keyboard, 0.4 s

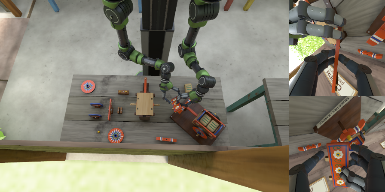R 192 1119 393, 52 60 -61, 85 -37 36, 65, tips 0 -41 145, 12 42 146, -12 41 147. L 214 1074 351, -82 54 -16, 52 62 -58, 2, tips 0 10 144, 12 -10 146, -12 -9 146. Base. Camera 1302, -2 94 35, 100 2 0

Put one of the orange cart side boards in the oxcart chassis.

R> a6 r8 w8 index 0 -1 0 L> x2
